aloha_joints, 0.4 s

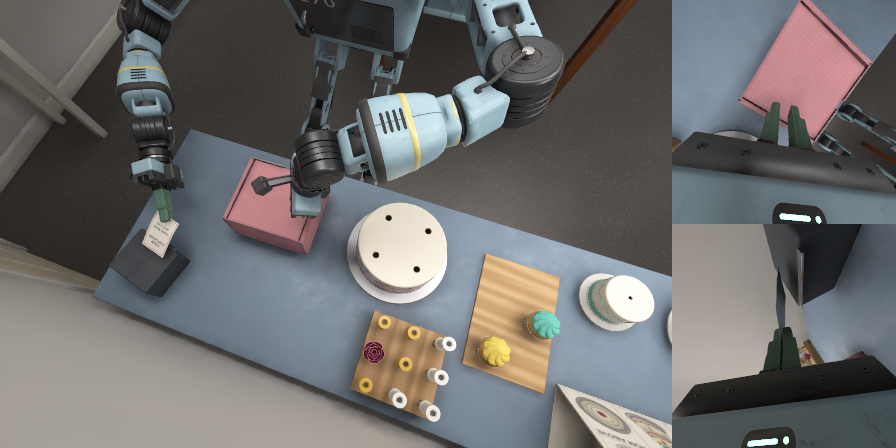R joints 67 47 -54 91 -135 9 114, 672 -217 124, 82 52 -23, -29 5 -95, 0. L joints 126 26 -105 87 -74 62 -10, 564 62 175, 5 -32 -95, -92 -38 8, 13. Torso joints 399. Base. Camera 793 251 819, -31 -13 -94, -33 94 -2
[2.193, 0.460, -1.837, 1.527, -1.291, 1.075, -0.179, 0.12, 1.165, 0.814, -0.943, 1.581, -2.351, 0.154, 1.995, 0.00, 0.399, 0.000, 0.000, 0.000]

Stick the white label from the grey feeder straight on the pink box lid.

[2.175, 0.454, -1.816, 1.514, -1.306, 1.101, -0.440, 0.12, 1.060, 0.773, -0.819, 1.856, -2.523, 0.389, 2.114, 0.00, 0.400, 0.000, 0.000, 0.000]
